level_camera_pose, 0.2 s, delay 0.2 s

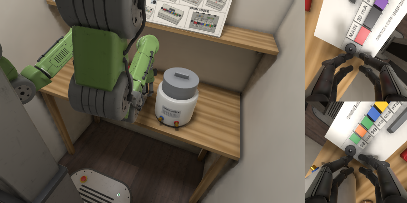R 7 575 676, 0 100 0, -33 0 94, 11, tips 18 -14 147, 18 13 146, -18 14 147, -18 -14 147. L -280 574 718, 0 100 1, 12 1 -99, 12, tips 19 14 146, 18 -14 147, -18 -14 147, -18 15 147. Base. Camera 1442, 6 68 73, 100 -8 0
R502644419500600500467500594011t500500500i500500500m500500500r500500500 L430644430500600501512501401012t500500500i500500500m500500500r500500500 B500500500

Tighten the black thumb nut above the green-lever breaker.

R501644413500600500510500600012t500501500i500501500 L432644436500600500470500405013
